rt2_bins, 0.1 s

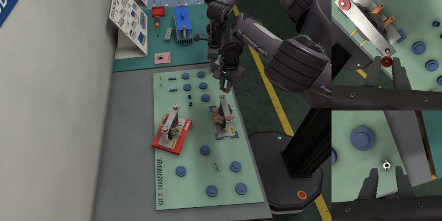R 381 -317 840, 0 0 -100, -29 -96 0, 28. L 383 -53 946, 0 0 -100, 71 -70 0, 18. Base. Camera 587 587 1659, 4 -61 -79, -100 4 -9

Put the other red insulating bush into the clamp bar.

0 128 128 128 128 128 128 190 129 128 128 128 128 128 232 128 128 128
